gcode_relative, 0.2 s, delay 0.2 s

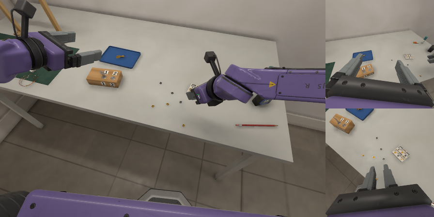R 479 -68 164, 47 35 -81, 59 -80 -1, 24. L 500 272 316, 82 -38 -43, -49 -85 -17, 94. Camera 119 7 613, 54 5 -84, 10 -100 0

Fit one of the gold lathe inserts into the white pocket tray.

T1 G91 G1 X-1.8 Y17.5 Z-28.0 A-1.1 B0.9 C-1.3 S24.3
